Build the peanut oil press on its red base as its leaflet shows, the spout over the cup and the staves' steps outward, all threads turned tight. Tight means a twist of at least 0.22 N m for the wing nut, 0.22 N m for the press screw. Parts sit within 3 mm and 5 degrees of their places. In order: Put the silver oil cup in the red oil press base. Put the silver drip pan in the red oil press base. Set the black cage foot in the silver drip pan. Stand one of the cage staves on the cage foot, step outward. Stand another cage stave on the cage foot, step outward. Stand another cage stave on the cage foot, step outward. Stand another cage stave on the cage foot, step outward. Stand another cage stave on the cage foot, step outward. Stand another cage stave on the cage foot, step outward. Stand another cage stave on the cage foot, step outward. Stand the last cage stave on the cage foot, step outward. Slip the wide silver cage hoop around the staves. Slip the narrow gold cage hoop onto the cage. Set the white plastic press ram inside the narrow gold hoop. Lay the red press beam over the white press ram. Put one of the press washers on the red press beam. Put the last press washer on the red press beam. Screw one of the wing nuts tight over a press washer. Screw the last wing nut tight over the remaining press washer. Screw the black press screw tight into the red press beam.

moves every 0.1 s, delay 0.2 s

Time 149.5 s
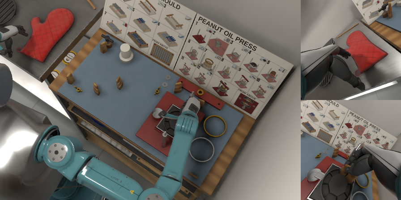C568 R530810364480596519561497579007t514535625i524556626m506558625e498752269 L353819445500600500458500409096t515512623i521394624m504394625e287805390

R500484500t501494500i500507500m500506500
R498476500500499500500t501495500
R491471500500495499500
R483472500499491499500t500499500
R472484499499485498500
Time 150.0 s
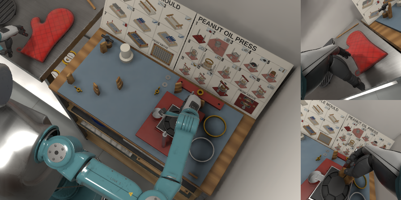C568 R527799364480596518557496582019t515530624i524563626m506564625e497752268 L353819445500600500458500409096t515512623i521394624m504394625e287805390

R461498499498479498500
R453508499498475497500e497505497
R449512500498473496500e498506498
R448513503499472496500
R449513506499471496500
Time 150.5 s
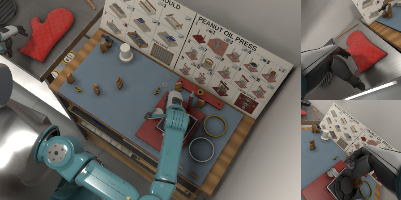C568 R507799363481598508524497597019t515529625i524564626m506564625e496754265 L353819445500600500458500409096t515512623i521394624m504394625e287805390

R452514511500471496500
R456514517500471496500
R460514523501471497500
R464514529501471497500
R469513536502472496500
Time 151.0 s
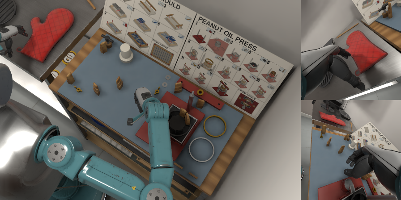C568 R483806370487599499471497596019t515529625i524564626m506564625e502749277 L353819445500600500458500409096t515512623i521394624m504394625e287805390

R473513542502472496500
R476513546503472496500e509488572
R478513548503472497500
R480512547503473497500
R481512543504475498500
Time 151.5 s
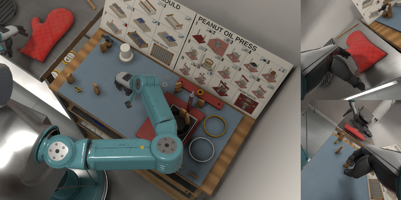C568 R468814395495600498423498564019t515529625i524564626m506564625e509743313 L353819445500600500458500409096t515512623i521394624m504394625e288805390

R486512531504482498500
R491512519502489499500
R496510508
R500507502501499500500
R501503500
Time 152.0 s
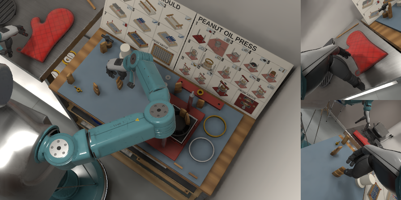C568 R462820406497600500410497544019t515529625i524564626m506564625e504748334 L353819445500600500458500409096t515512623i521394624m504394625e288805390

hold
hold
R500509500
R501516500
R501516500
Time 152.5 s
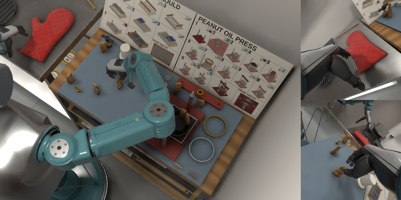C568 R463822407497600501410497544019t515529625i524564626m506564625e504750334 L353819445500600500458500409096t515512623i521394624m504394625e287805390

R500509500e498501504
R500504500500500499500e499498502
Re500498500
hold
hold
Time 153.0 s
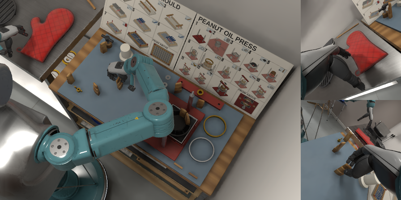C568 R463827407498600501410498544019t515529625i524564626m506564625e504751335 L353819445500600500458500409096t515512623i521394624m504394625e287805390

hold
Rt500504500i500496500m500497500
Rt500506500i500494500m500495500
Rt500506500i500494500
Rt500506500i500493500m500495500
Rt500505500i500493500m500495500
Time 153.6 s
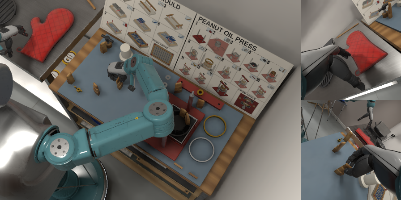C568 R463827407498600501410498544010t515534625i524559626m506560625e504751335 L353819445500600500458500409096t515512623i521394624m504394625e287805390

Rt500501500i499496500m500495500
Rt501505498i499497498m500499499
Rt501510496i498496497m500499498
Rt502514495i499495497m500497497
hold
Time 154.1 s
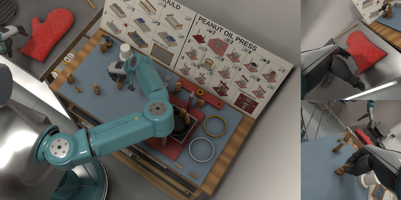C568 R463826407498600501410498544005t515536625i524555626m506557625e504751335 L353819445500600500458500409096t515512623i521394624m504394625e287805390

Rt501511497i499493498
R500496500t501510497i498493498
R500491500
R502485498
R506481495
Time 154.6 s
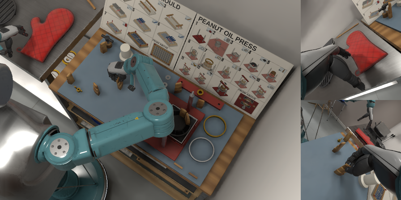C568 R463825407498600501410498544004t515537624i524556626m506558625e504750335 L353819445500600500458500409096t515512623i521394624m504394625e287805390

R517478489500501500500
R528478482500502500500
R536478476500502500500e508490467
R539478473500502501500e507492464
R540478473500502501500e505494465
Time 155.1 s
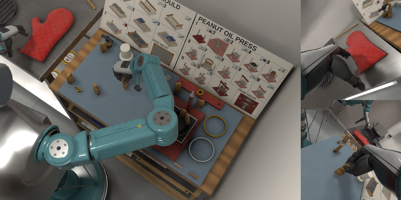C568 R476812398498600502412498547004t515537624i524556626m506558625e507746323 L353819445500600500458500409096t515512623i521394624m504394625e287805390

R540479473499503500500e503496467
R541477473e501495470
R540477472499502500500
R540477473500503500500
R540478473
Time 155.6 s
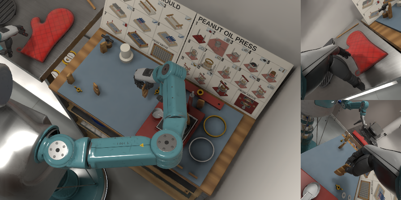C568 R495802385498600502413497550004t515537624i524556626m506558625e509744306 L353819445500600500458500409096t515512623i521394624m504394625e287805390

R540477471499502500500
R538477470499502500500
R537478468499503499500
R536478467499503499500
R534479465
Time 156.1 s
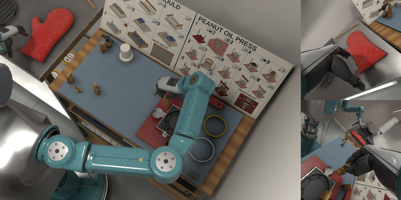C568 R516790369498600502416497554004t515537624i524556626m506558625e508743295 L353819445500600500458500409096t515512623i521394624m504394625e287805390

R532483465499502500500
R528495469
R522510476500502500500
R514528484
R508540491499501499500
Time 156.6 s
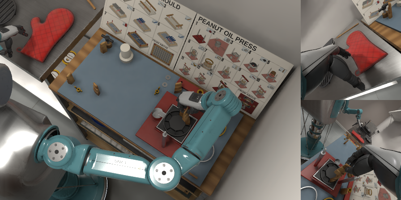C568 R531785352497600502418497557004t515537624i524555626m506558625e507744290 L353819445500600500458500409096t515512623i521394624m504394625e287805390

R504542497
R501536499
R500523500t503511497
R500512500
hold
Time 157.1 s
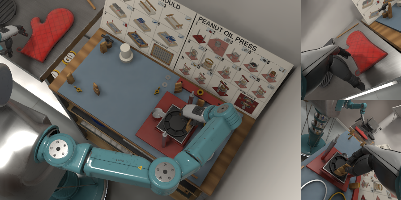C568 R533803349498600501418498558004t515537624i524556626m506558625e507747290 L353819445500600500458500409096t515512623i521394624m504394625e287805390

hold
R500500500
R500500500
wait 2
R499500501
R498501502
R498501503499501501500
R497502504
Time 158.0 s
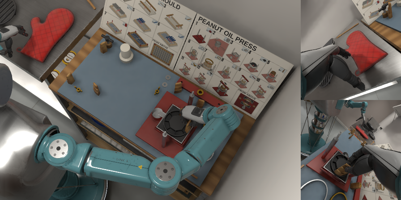C568 R533805350498600501419498558004t515537625i524556626m506557625e507747290 L353819445500600500458500409096t515512623i521394624m504394625e287805390

R497502504
R497502503500501500500
R498501502
R499501501
R500502500
